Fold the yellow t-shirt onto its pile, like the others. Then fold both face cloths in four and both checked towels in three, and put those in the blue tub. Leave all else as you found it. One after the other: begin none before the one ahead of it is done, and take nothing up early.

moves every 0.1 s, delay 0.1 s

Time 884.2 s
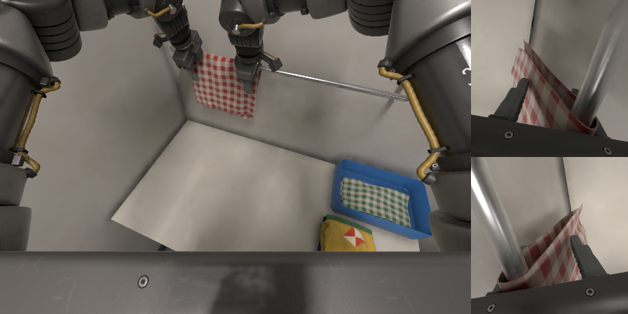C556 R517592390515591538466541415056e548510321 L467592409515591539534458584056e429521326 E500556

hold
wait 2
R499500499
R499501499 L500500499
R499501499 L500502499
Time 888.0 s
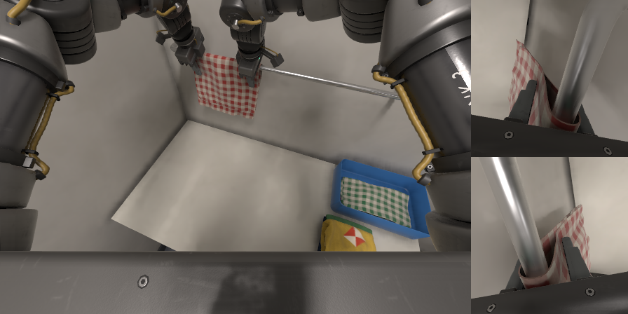C556 R519590394516590540467543416033e548513322 L469590414516590540533457584036e436523327 E500556

R501498503 L501498503
R500499501
R500500500 L501500500500500500497
hold
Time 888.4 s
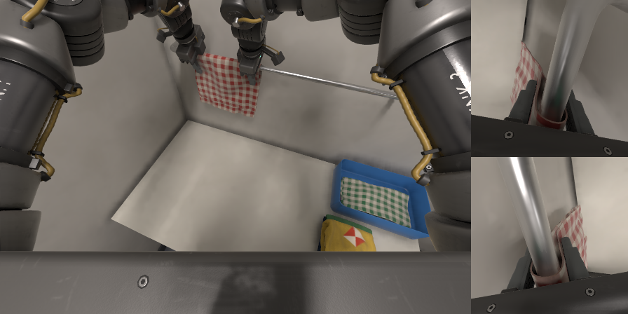C556 R519590395516590540467543416033e548513322 L470590415516590540533457584036e438524327 E500556

hold
hold
hold
hold
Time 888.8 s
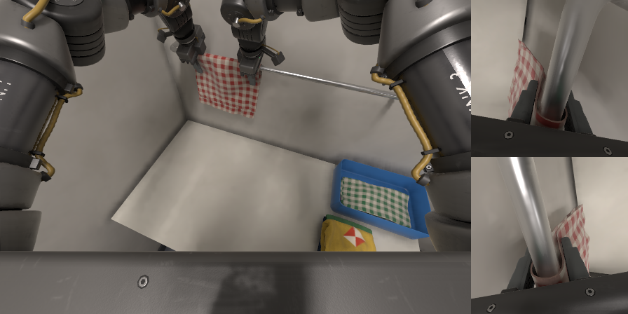C556 R519590395516590540467543416033e548513322 L470590415516590540533457584033e438524327 E500556

hold
hold
hold
L500499500
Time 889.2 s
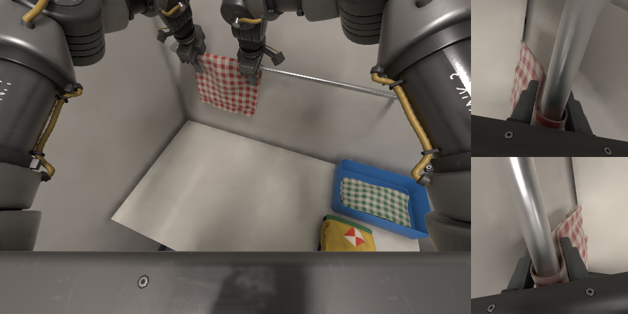C556 R519590395516590540467543416033e548513322 L470590415516590540533457584033e438524327 E500556

R500499501
L500499501
R501499501
L501500501
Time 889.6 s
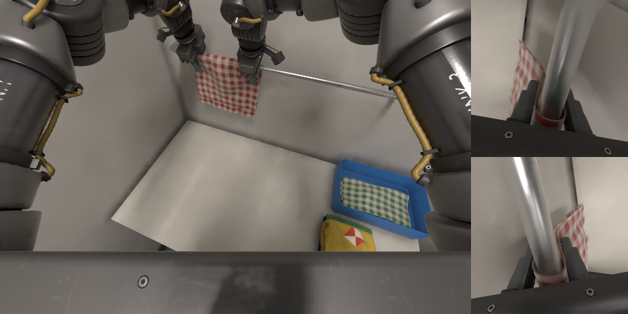C556 R519590396516590540467543416033e548514322 L470590415516590540533457584033e439524327 E500556

R501499501 L501499501
R500496500 L500496500
R499492498 L499492498
R499490497 L499489497
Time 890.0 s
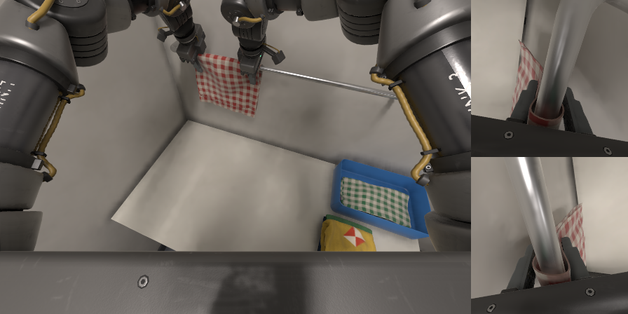C556 R519589396516590540467543416033e548513322 L470589415516590540533457584033e439523327 E500556

R500490497 L499489496
R500490497 L499490496
R500490497 L500490497
R500490497 L499490497
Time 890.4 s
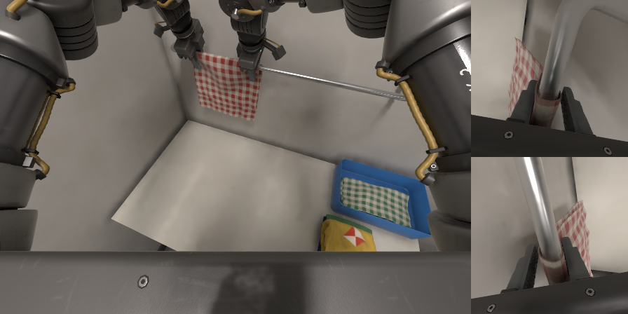C556 R518584394516590540467543416034e548510321 L469584414516590540533457584033e437520326 E500556

R500490497 L499490496
R499490497 L499490497
R499490497 L500490497
R500490497 L500490497
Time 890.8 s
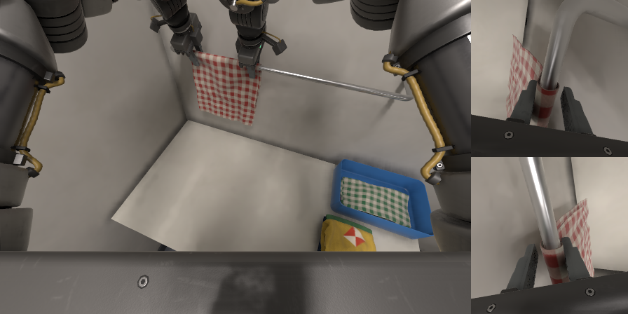C556 R518580392516590540467543416033e548507320 L468581412516590540533457584033e435517325 E500556

R500490497 L500490497
R500490497 L500490497
R500491497 L499490497
R501493498 L500493498
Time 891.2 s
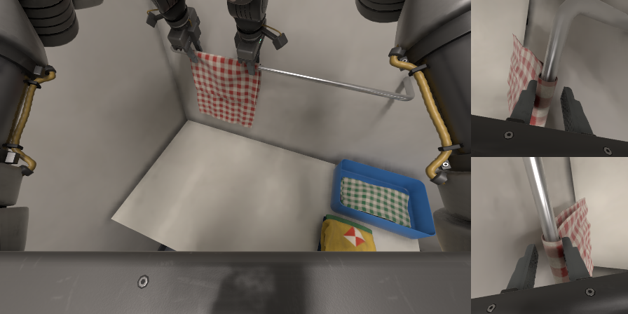C556 R517576391516590540467543416033e548505318 L468577410516590540533457584033e433514324 E500556

R501497500
L501499501
hold
hold
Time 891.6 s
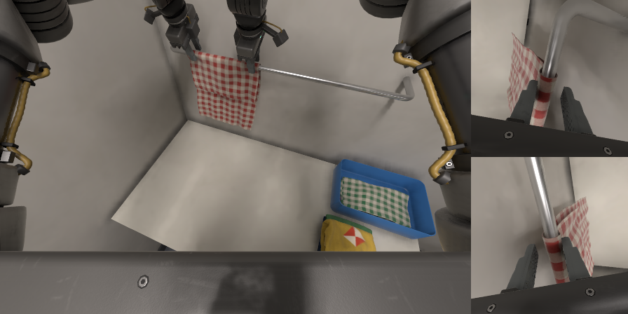C556 R517575390515590540467543416033e548504318 L467575410516590540533457584033e433513324 E500556

hold
hold
hold
hold
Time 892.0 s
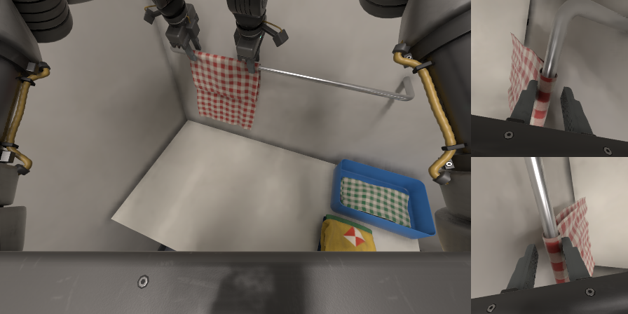C556 R517575390515590540467543416033e548504318 L467575410516590540533457584033e433513324 E500556

hold
hold
hold
R501500501500501500497 L501499501500500500497
R501501501500501500496 L501500500500500500496
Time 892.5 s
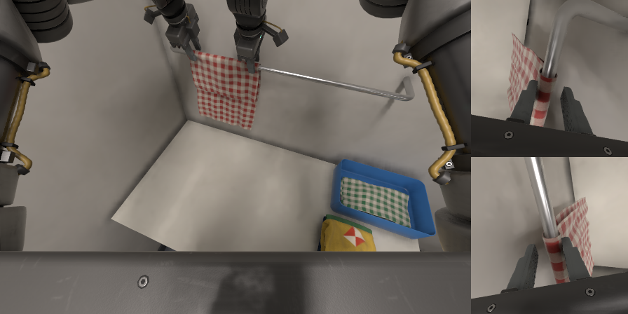C556 R517575390516590540466543416033e548504318 L467575410516590540533457584033e433513324 E500556

R500501500 L500501499
R500501500501500500497
R500502499 L500501500500500500497
R501502499500500500497 L500502499
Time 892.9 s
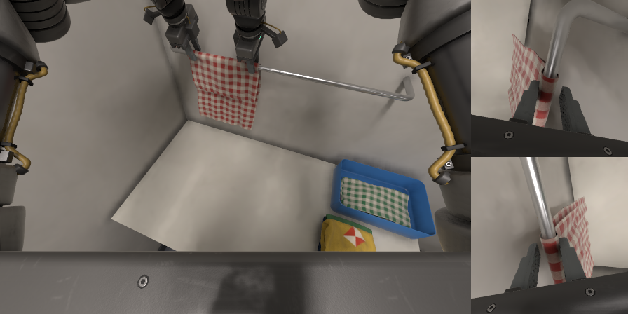C556 R517576389516590540466543416027e548504318 L467576409516591539533458584026e432513324 E500556

R500502499 L500501499500500500497
R500501500500500499497 L500501499
L500500500500500500497
R501500500500500500497
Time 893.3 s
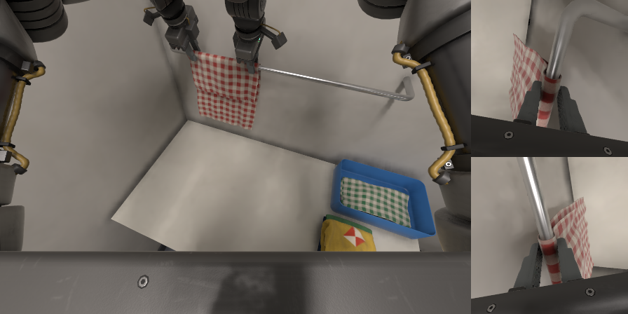C556 R517576389516590540467543416022e548505318 L467576408516591539533458584021e431513324 E500556

L501500501500500500497
R501500501500500500497
hold
hold
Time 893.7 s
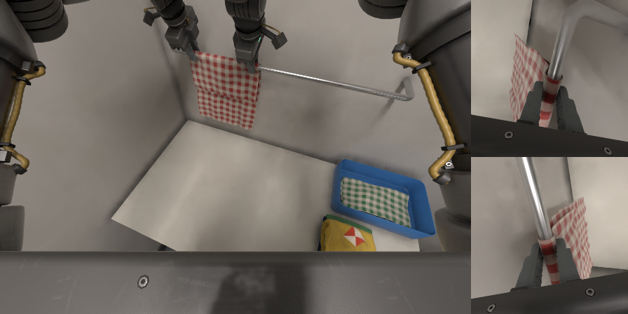C556 R517576389516590539467543416019e548504318 L467576408516591539533458585019e431513324 E500556

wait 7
L501500501
R501499501 L501499501
L501499500
R501499501
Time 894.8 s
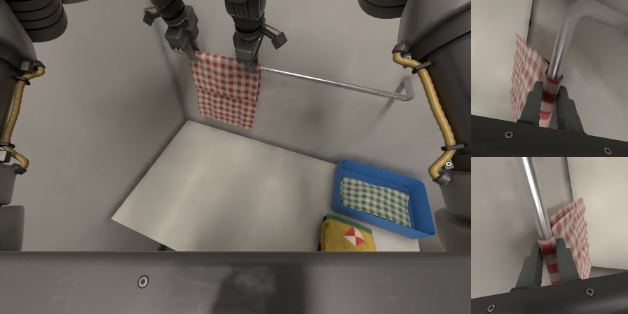C556 R517576389516591539467543416019e548504318 L467576408516591539533458585019e431513323 E500556

L500499500501501500497
R501498500 L500498500501501500496
L500498500500500500508
R500498500
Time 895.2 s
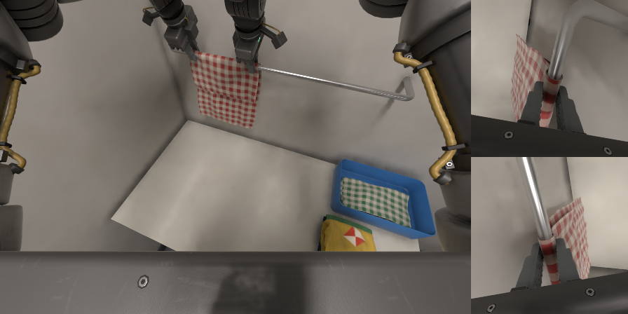C556 R516576388516591539467542416019e548504318 L467576408516591539533458584018e430513323 E500556

R501497500 L501497500
hold
R500497500 L500497500
R500497500
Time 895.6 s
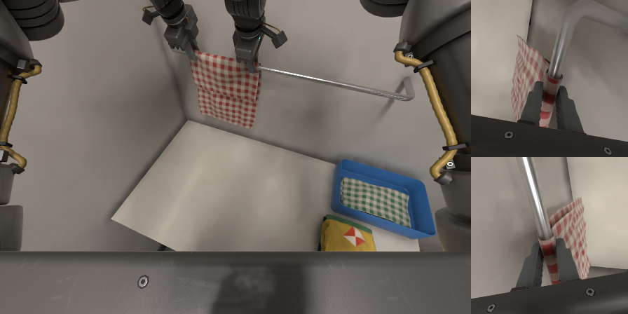C556 R516576388516591539467542416019e548504318 L467575407516591539533458584019e430512323 E500556

L500497500
R501497500
R501497500 L501497499
R501497500
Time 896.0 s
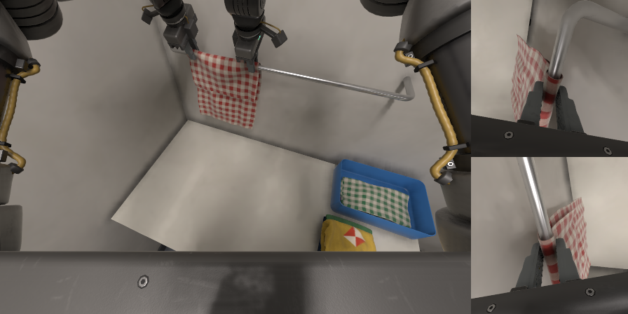C556 R516575388516591539467542416019e548504317 L467575407516591539533458584019e430512323 E500556

R500496500 L501497500
hold
R501496500 L500497500
R501497500 L500497500
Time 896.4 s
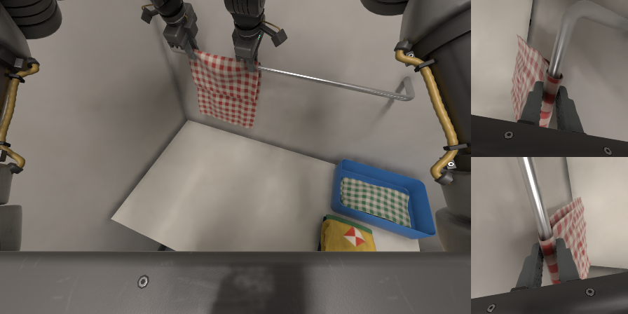C556 R516574388516591539467542416019e548503317 L467574407516591539533458584019e430512323 E500556

R501497500
L501498500
R501497500 L501498500
L501498500
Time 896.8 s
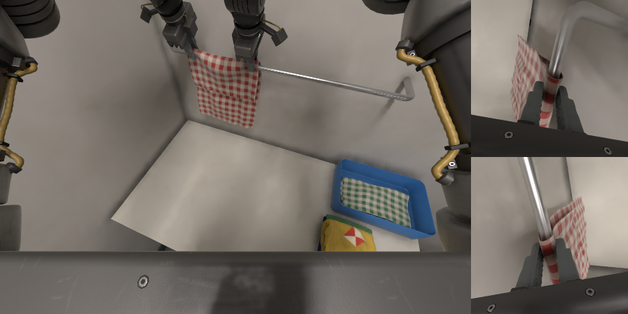C556 R516574387516591539467542416018e548503317 L466574407516591539533458584019e430511323 E500556

R501497500 L501498500
L501498500
R501498500 L501498500
R501499501500500500497 L501499500500500500508
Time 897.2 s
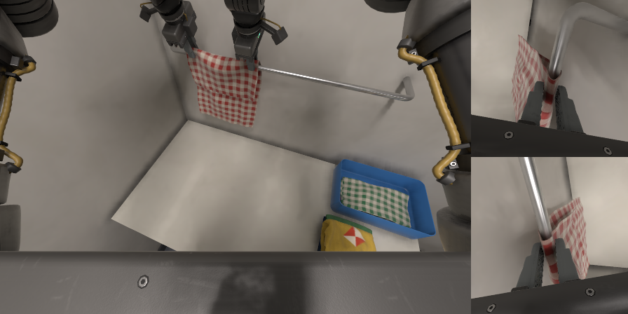C556 R516573387516590539467543416017e548502317 L466573407516591540533457584017e429511323 E500556

R501499501 L501500500
L501500500
R501499501501500500497 L500499500
L500499501500500500497
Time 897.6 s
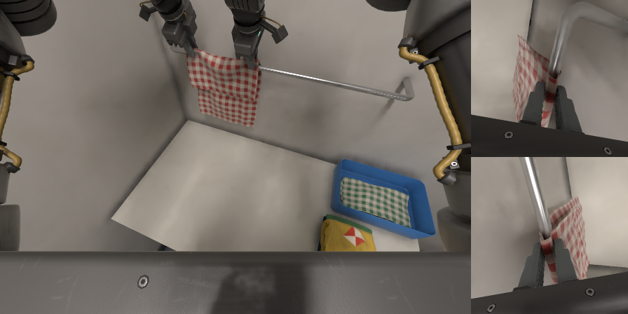C556 R516572387516591539466543416013e548502317 L466573407516591540533457584016e429510322 E500556

R501501501500500500497
R501501501 L501501501500500500497
hold
hold
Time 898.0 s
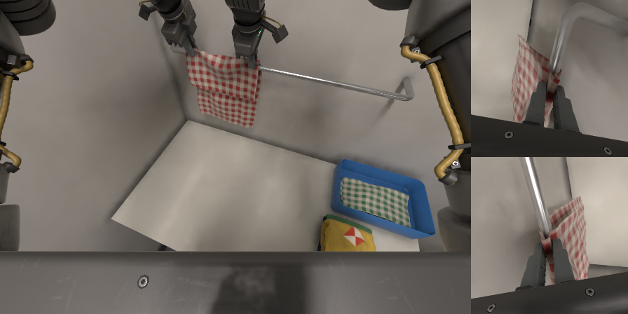C556 R516572387516591539466542416011e548502317 L466572406516591540533457584012e429510322 E500556

hold
hold
hold
hold
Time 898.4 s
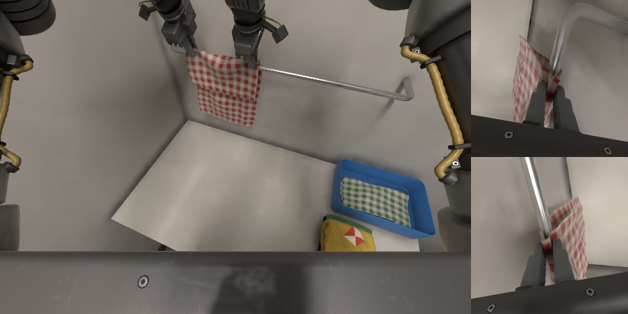C556 R516572387516591539466543416011e548502317 L466572407516591540533457584012e429510322 E500556

hold
hold
hold
hold
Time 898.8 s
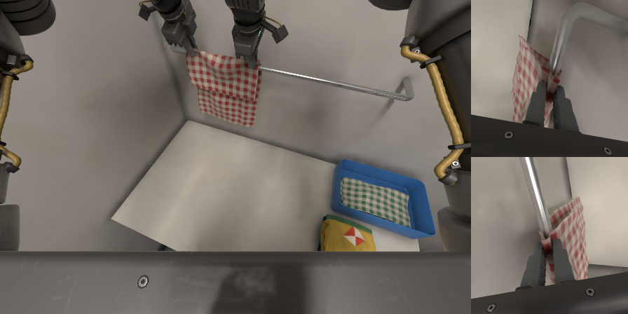C556 R516572387516591539466543416011e548502317 L466572406516590540533457584012e429510322 E500556

hold
hold
hold
hold
